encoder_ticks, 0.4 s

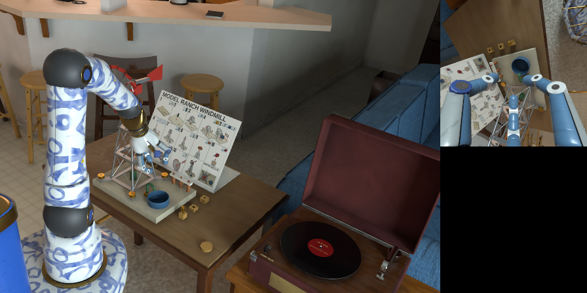R joints -20 5 -13 128 -17 29 -98, 470 11 245, 35 -12 -93, -43 86 -27, 45, tips 0 -37 147, 23 13 147, -24 14 147. Torso joints 538. Base. Camera -540 -582 1009, 81 29 -51, 39 -92 8
1820,2100,1897,3507,1849,2378,937,45,0,-37,147,23,13,147,-24,14,147,538,0,0,2048

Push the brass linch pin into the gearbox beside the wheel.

2102,2292,1905,3376,2416,2502,458,28,0,-28,146,18,10,145,-18,11,145,539,0,0,2048
